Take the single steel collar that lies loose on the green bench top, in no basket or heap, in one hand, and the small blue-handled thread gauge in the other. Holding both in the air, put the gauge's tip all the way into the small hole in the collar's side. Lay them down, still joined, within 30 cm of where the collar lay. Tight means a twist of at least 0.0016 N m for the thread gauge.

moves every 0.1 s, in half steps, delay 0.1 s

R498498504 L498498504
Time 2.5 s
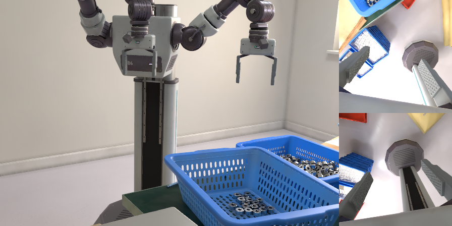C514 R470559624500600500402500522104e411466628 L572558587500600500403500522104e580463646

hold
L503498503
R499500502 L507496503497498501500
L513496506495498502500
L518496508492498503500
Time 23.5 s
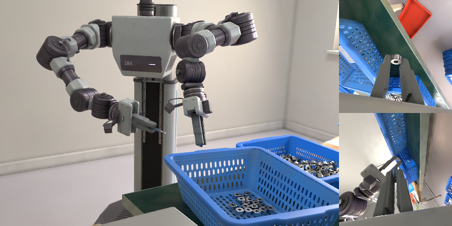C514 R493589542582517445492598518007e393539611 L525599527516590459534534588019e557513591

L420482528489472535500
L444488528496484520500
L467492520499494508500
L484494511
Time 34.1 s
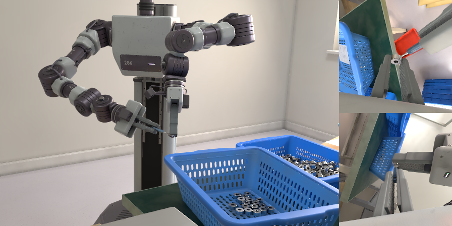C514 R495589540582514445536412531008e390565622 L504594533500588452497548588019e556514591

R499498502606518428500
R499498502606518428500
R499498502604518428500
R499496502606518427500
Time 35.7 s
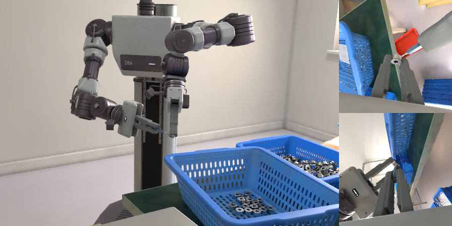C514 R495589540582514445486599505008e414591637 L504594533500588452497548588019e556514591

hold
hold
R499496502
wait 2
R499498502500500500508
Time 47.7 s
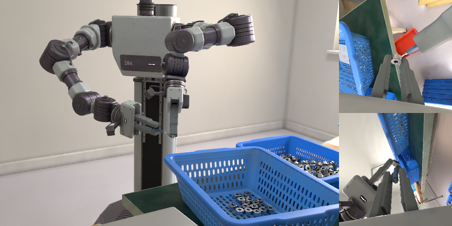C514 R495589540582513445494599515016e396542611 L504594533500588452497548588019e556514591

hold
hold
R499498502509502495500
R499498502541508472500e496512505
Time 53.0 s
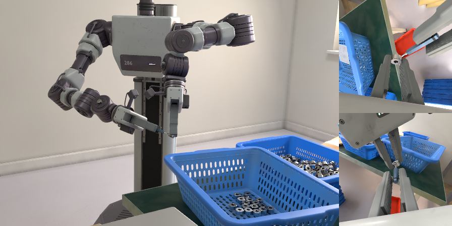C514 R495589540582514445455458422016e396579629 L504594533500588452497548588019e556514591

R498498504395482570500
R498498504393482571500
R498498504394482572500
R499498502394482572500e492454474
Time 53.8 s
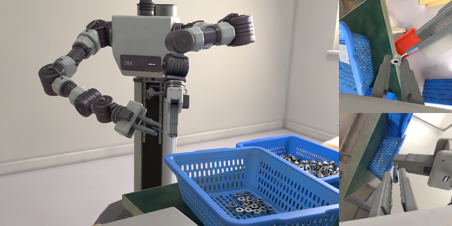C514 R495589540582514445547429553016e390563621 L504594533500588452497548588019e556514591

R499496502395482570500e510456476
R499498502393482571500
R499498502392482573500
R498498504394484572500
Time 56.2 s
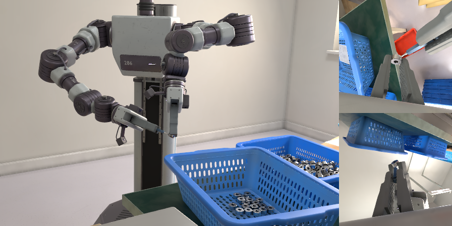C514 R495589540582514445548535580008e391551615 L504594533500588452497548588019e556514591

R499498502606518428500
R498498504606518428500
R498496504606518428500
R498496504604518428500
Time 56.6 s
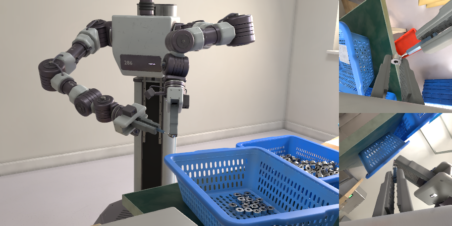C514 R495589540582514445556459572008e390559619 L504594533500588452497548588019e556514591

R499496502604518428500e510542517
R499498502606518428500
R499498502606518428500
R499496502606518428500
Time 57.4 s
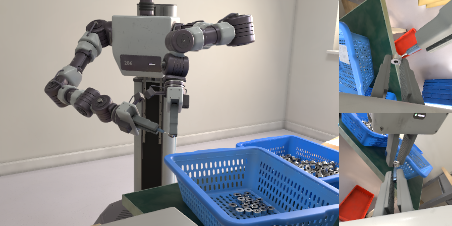C514 R495589540582514445471428437008e394577627 L504594533500588452497548588019e556514591

R499498502606518428500
R498496504606518428500
R498496504606518428500
R499498502606518427500
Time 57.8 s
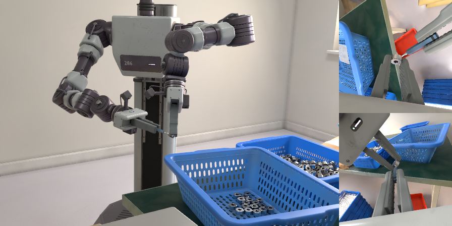C514 R495589540582514445445497417008e400583631 L504594533500588452497548588019e556514591

R499498502606518428500
R499498502605518430500e541516511
R499496502603518429500
R499496502606518427500
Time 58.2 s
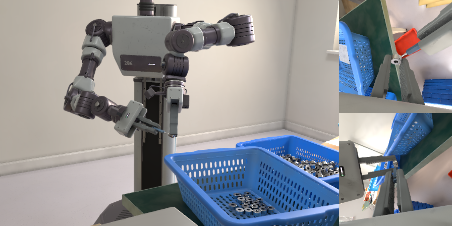C514 R495589540582514445459582460008e409589635 L504594533500588452497548588019e556514591

R498498504600516432500
R499498502566512455500
hold
hold
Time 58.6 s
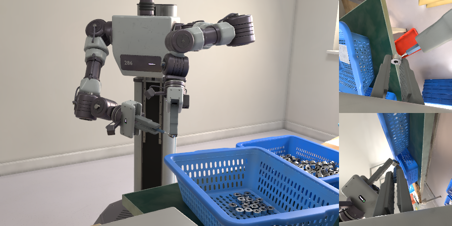C514 R495589540582514445493599514008e417591637 L504594533500588452497548588019e556514591

hold
R498496504498500499508
hold
hold
hold
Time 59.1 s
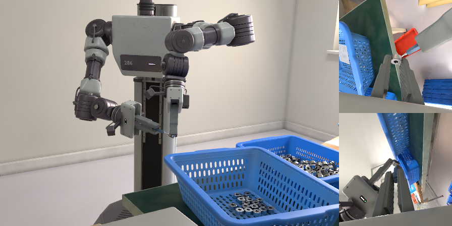C514 R495589540582513445494599516012e417592637 L504594533500588452497548588019e556514591

R499498502478496515500
R499498502440490542500
R497498501407486562500
R497498503394482572500
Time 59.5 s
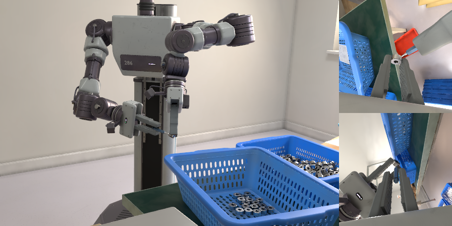C514 R496589540582514445483598499016e415591636 L504594533500588452497548588019e556514591

R497498503394482573500e448474479
R498498504394482573500
R498498504393482571500
R498496504395482570500
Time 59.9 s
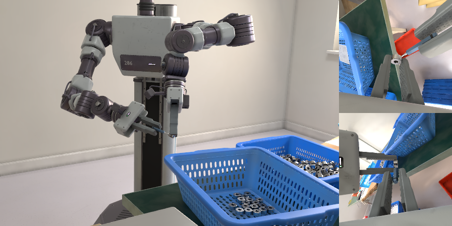C514 R495589540582514445446553434016e405587633 L504594533500588452497548588019e556514591

R498498504394482572500
R499498502394482572500
R499498502393482571500
R498496504394482572500
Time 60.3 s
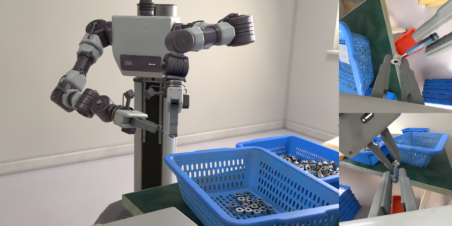C514 R495589540582514445451468419016e398581630 L504594533500588452497548588019e556514591

R498498504394482572500e474456475
R499496502394482572500
R497500501393482571500
R498498504393482571500
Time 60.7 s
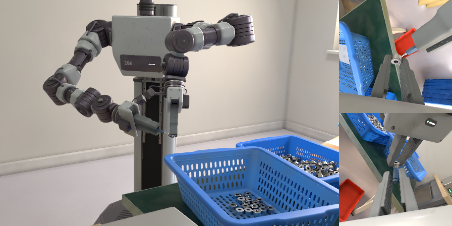C514 R495589540582514445492407464016e393573626 L504594533500588452497548588019e556514591

R498498504392482573500
R498496504394482572500
R499498502394482572500
R499498502395482570500
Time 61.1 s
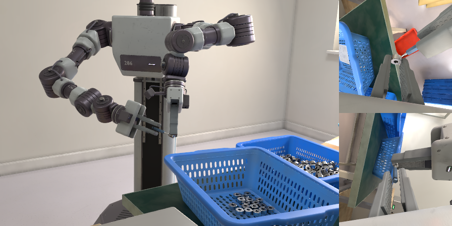C514 R495589540582514445534411529016e390565622 L504594533500588452497548588019e556514591

R501498503394482572500e506454476
R498498504394484572500
R498498504393482571500
R498500504393482571500
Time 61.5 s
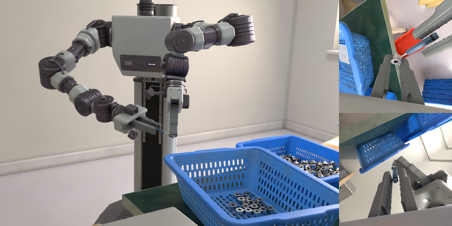C514 R495589540582514445557488581016e390556617 L504594533500588452497548588019e556514591

R499498502394482572500e520456478
R499498502394482572500
R499496502394482572500
R500498504394482572500
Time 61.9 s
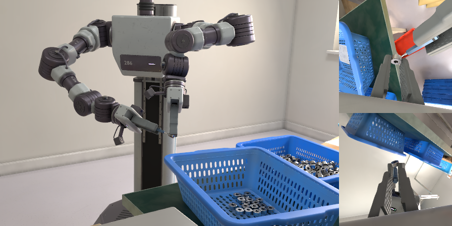C514 R495589540582514445532570564016e393547613 L504594533500588452497548588019e556514591

R499498502416486557500
R499498502454492530500
hold
hold
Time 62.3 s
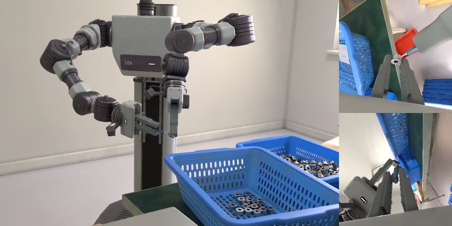C514 R495589540582514445494599516016e397542611 L504594533500588452497548588019e556514591

hold
R498498504501500498492
hold
hold
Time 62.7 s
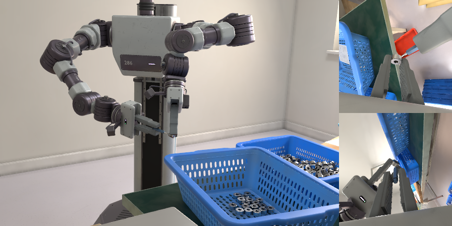C514 R495589540583513445494599516015e397542611 L504594533500588452497548588019e556514591

hold
R499498502522504485500
R499498502562510459500
R498498504593516438500e484532512
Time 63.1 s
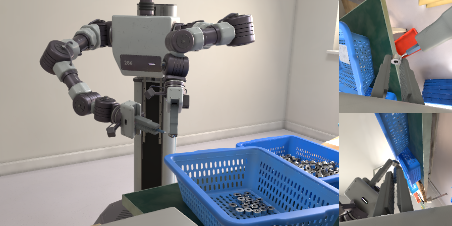C514 R495589540582513445501597526008e396543611 L504594533500588452497548588019e556514591

R498496504605518430500
R498496504606518428500
R499496502604518428500
R499498502604518428500
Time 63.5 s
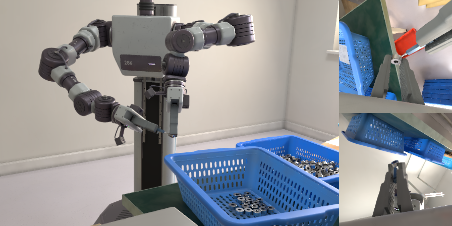C514 R495589540582514445544545577008e392549614 L504594533500588452497548588019e556514591

R499498502606518428500
R498498504606518428500
R498496504604518428500e501540518
R499496502604518428500
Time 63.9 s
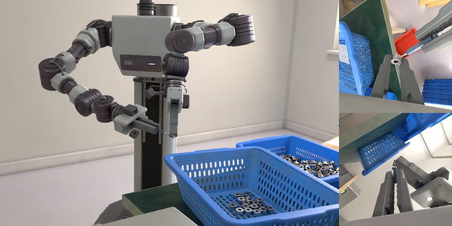C514 R495589540582514445557470577008e390559619 L504594533500588452497548588019e556514591

R499498502606518428500
R499498502606518428500
R499498502604518428500
R499496502604518428500
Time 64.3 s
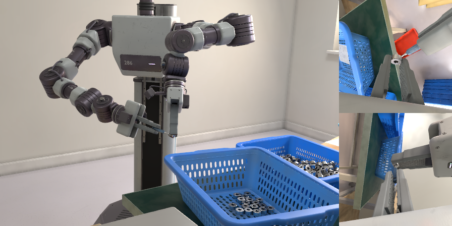C514 R495589540582514445525404513008e391567623 L504594533500588452497548588019e556514591

R498496504606518427500
R499496502606518427500
R499498502606518428500e524534515
R499498502606518428500
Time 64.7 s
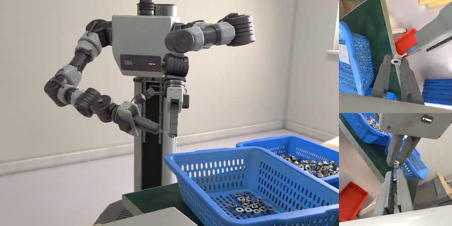C514 R495589540582514445476421444008e394576627 L504594533500588452497548588019e556514591

R499498502606518428500
R499498502604518428500
R498498504606518428500
R498498504606518428500
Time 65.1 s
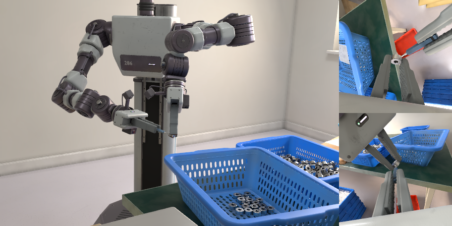C514 R495589540582514445445497417008e400583631 L504594533500588452497548588019e556514591

R499496502606518428500
R499498502605518426500e541518511
R499496502604518428500
R499496502606518428500
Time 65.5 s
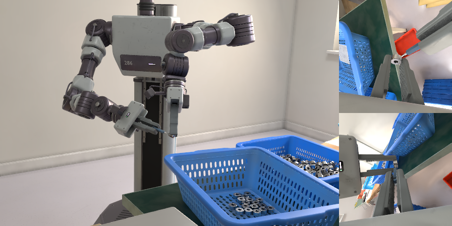C514 R495589540582514445455576452008e408588634 L504594533500588452497548588019e556514591

R498498504606518428500
R499498502581514444500
R499498502542508468500
R499496502513502490500
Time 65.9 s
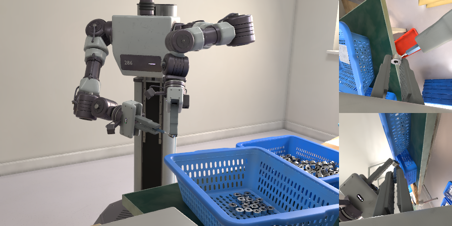C514 R495589540582514445492599514008e416591637 L504594533500588452497548588019e556514591

hold
hold
R498496504498500499508
hold
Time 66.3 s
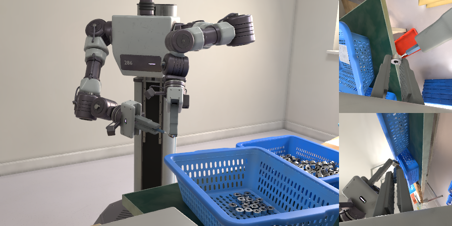C514 R495589540582514445494598516008e417591637 L504594533500588452497548588019e556514591

hold
hold
R499500502493500506500
R499500502459494528500
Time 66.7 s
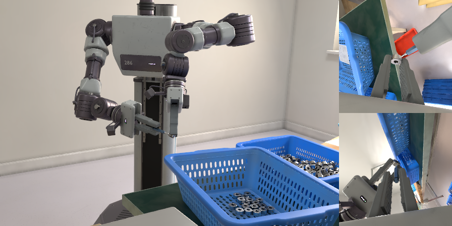C514 R495589540582514445494599516016e417591637 L504594533500588452497548588019e556514591

R499498502422486553500
R497498503398482569500
R497496503395482570500
R498498504393482571500
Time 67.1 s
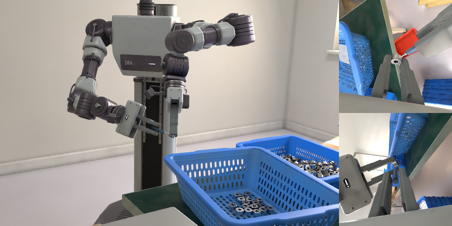C514 R495589540582514445461584463016e411590635 L504594533500588452497548588019e556514591

R498496504394482572500
R498498504394482572500e457470479
R498498504394482572500
R498498504393482571500
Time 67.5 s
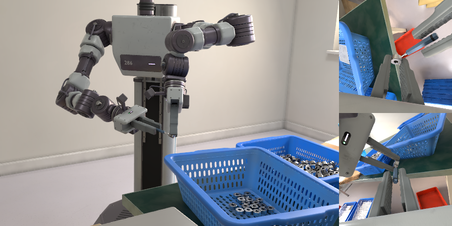C514 R495589540582514445443523421016e403585632 L504594533500588452497548588019e556514591

R499498502393482571500
R499496502393482571500
R499496502394482572500
R498498504394484572500e476456476
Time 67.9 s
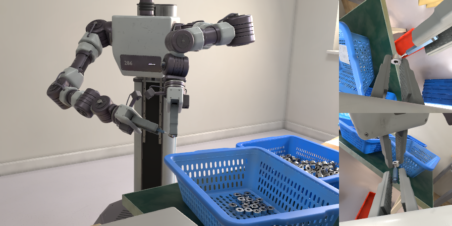C514 R495589540582514445469430436016e396579628 L504594533500588452497548588019e556514591

R498498504394484572500
R498498504394482572500
R499498502395482570500
R497498501394482572500
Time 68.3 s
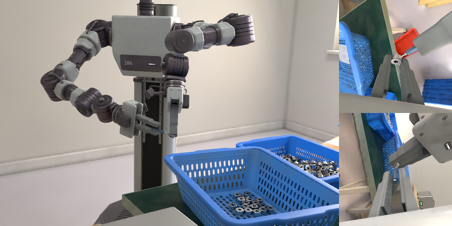C514 R496589540582514445518402501016e391570624 L504594533500588452497548588019e556514591

R497498501394482572500
R499496502394482572500
R498498504395482570500
R500498504393482571500
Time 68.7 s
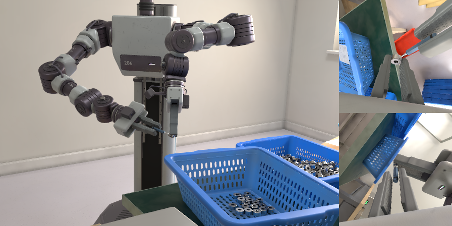C514 R495589540582514445553447566016e390562620 L504594533500588452497548588019e556514591

R498498504393482571500e510454476
R499498502394482572500
R497496501394482572500
R501498503394482572500
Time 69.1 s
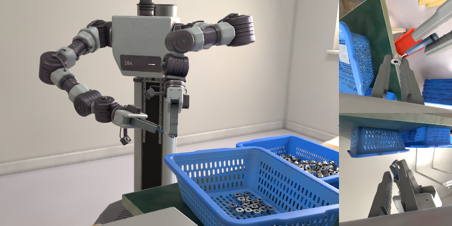C514 R495589540582514445549532581016e391553616 L504594533500588452497548588019e556514591

R498498504394482572500
R498498504394482572500
R499498502401484566500
R499498502435490544500
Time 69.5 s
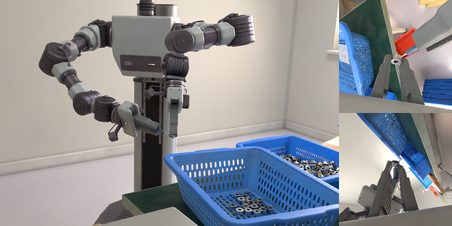C514 R495589540582514445508593536016e394544612 L504594533500588452497548588019e556514591

R499498502472496518500
R498498504
hold
hold
R499498502500500500492
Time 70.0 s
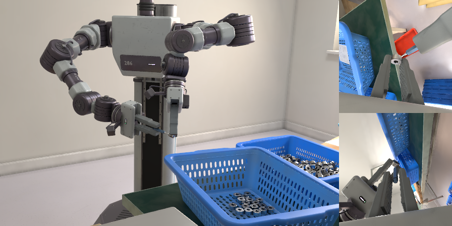C514 R495589540582514445494599516016e396542611 L504594533500588452497548588019e556514591

hold
hold
hold
R498496504522502485500
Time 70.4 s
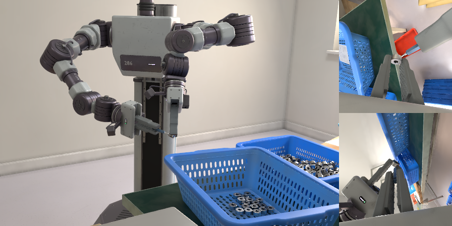C514 R495589540582514445494599516008e397542611 L504594533500588452497548588019e556514591

R498496504560510458500e493522506
R498498504591516437500
R498498504604518428500
R498498504606518428500
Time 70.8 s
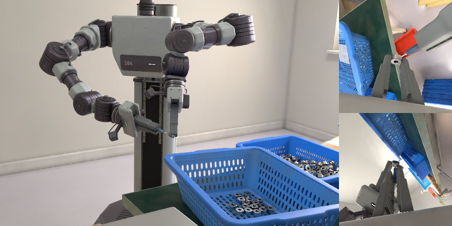C514 R495589540582514445512590541008e394545612 L504594533500588452497548588019e556514591

R498498504606518427500
R499496502606518428500
R499496502604518428500
R499496502606518427500
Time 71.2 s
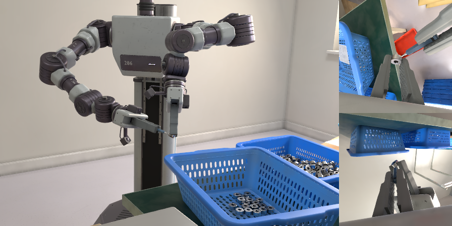C514 R495589540582514445554514583008e391554616 L504594533500588452497548588019e556514591

R498498504604518428500e501540518
R498498504604518428500
R499498502606518428500
R499498502606516428500
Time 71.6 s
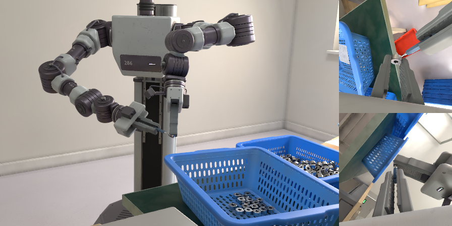C514 R495589540582514444549432555008e390563620 L504594533500588452497548588019e556514591

R499496502606518427500
R498496504606518428500
R498496504606518428500
R499498502604518428500
